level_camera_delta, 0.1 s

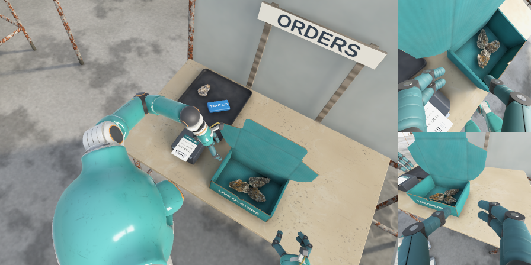R 366 1027 193, 15 50 85, 98 0 -18, 50, tips 0 -34 145, 12 33 147, -12 33 147. L 130 1062 538, 49 86 -10, 16 -21 -96, 72, tips 0 45 145, 12 -44 146, -12 -44 146. Base. Camera 2031, 5 86 50, 100 -5 0

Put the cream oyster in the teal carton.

R500500500500500500501t500500500i500501500m500501500 L464495538497500500501t500500500i500500500m500500500
